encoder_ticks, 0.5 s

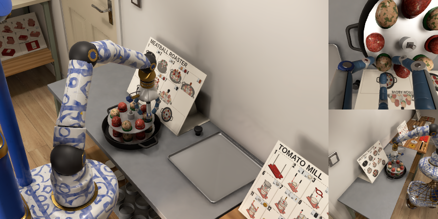R joints -49 38 -33 93 25 57 -55, 507 218 114, -1 1 -100, 47 88 0, 47, tips 0 -31 146, 27 16 146, -27 16 146. Torso joints 515. Base. Camera -262 -990 1235, 46 65 -61, 82 -58 0
1489,2486,1668,3106,2334,2693,1420,47,0,-31,146,27,16,146,-27,16,146,515,0,0,2048

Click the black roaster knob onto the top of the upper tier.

1592,2458,1671,3086,2313,2723,1245,49,0,-32,146,28,16,146,-27,16,146,514,0,0,2048
